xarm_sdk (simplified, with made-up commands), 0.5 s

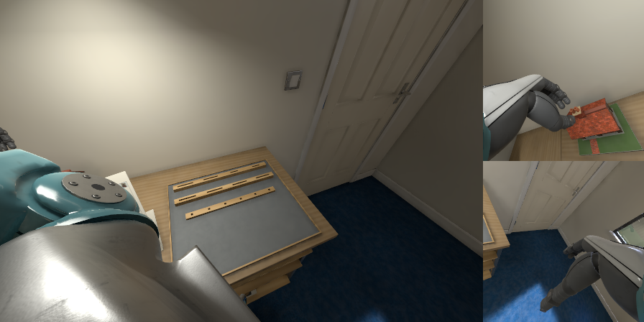R 429 -200 308, 0 0 -100, 100 0 0, 96, tips 15 -12 123, 21 106 124, 4 106 125. L -75 801 332, 1 7 -100, -11 -99 -7, 24, tips 15 -27 124, 24 -67 126, 7 -67 125. Base. Head 43 41. Camera 109 57 618, 55 51 -66, 68 -73 0
right.set_servo_cartesian([429.4, -199.9, 307.7, -180.0, 0.0, 90.0])
right.set_gripper_position(850)
right.move_thumb(15.0, -12.0, 123.1)
right.move_index(21.2, 105.6, 124.3)
right.move_middle(4.0, 106.3, 125.3)
left.set_servo_cartesian([-74.9, 800.7, 332.4, -175.7, 0.0, -6.4])
left.set_gripper_position(216)
left.move_thumb(14.7, -27.3, 124.2)
left.move_index(23.5, -66.7, 125.5)
left.move_middle(6.6, -66.6, 125.2)
base.move(0.0, 0.0, 0.0)
head.move(43.0, 41.4)

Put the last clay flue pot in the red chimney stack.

right.set_servo_cartesian([428.6, -199.8, 308.5, -180.0, 0.0, 90.0])
left.set_servo_cartesian([-76.0, 800.7, 332.9, -175.8, -0.3, -6.3])
left.set_gripper_position(217)
left.move_thumb(14.7, -27.4, 124.2)
left.move_index(23.5, -66.6, 125.5)
left.move_middle(6.6, -67.1, 125.2)
head.move(42.9, 41.4)
